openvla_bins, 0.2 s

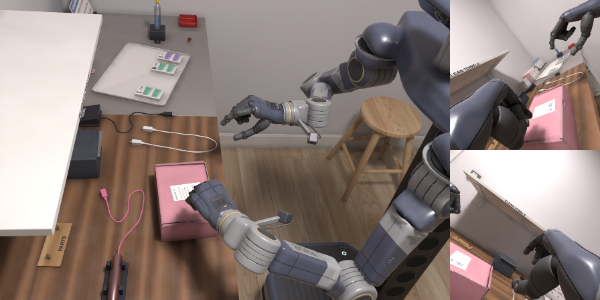R 18 -54 1147, -85 48 24, -50 -55 -67, 32, tips 15 14 124, 15 79 125, 6 43 74, -10 40 66, -21 39 60. L -47 118 1011, -38 22 90, 36 93 -8, 0, tips 21 -44 80, 18 -46 124, 6 -44 75, -10 -40 67, -22 -39 60. Base. Camera 904, 10 -73 -68

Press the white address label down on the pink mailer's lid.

128 128 128 128 128 128 84 128 128 128 128 128 128 128 128 128 128 128 128 128 128 128 140 137 100 128 128 128 0 128 128 128 128 128 128 128 128 128 128 128 128 128 128 128 128 128 128
